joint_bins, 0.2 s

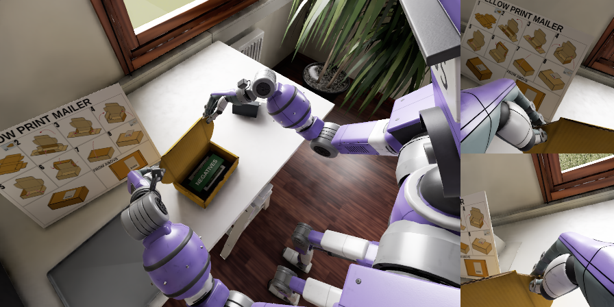R joints 55 17 -5 103 36 -76 54, 609 -131 895, 16 73 -67, 93 -35 -15, 0, tips 15 43 124, 21 55 126, 4 56 126, -12 59 120. L joints 60 20 -13 98 41 -73 55, 619 107 893, 9 -73 -67, -95 -27 16, 0, tips 16 -37 124, 22 -49 125, 4 -50 124, -13 -49 122. Torso joints 379. Base. Camera 302 250 1464, 26 -46 -85, -85 -53 3

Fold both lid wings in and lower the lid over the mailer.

119 120 124 146 92 124 155 0 128 128 128 128 128 128 128 128 128 128 128 128 118 122 125 149 91 123 159 1 128 128 128 128 128 128 128 128 128 128 128 128 128 128 128 128
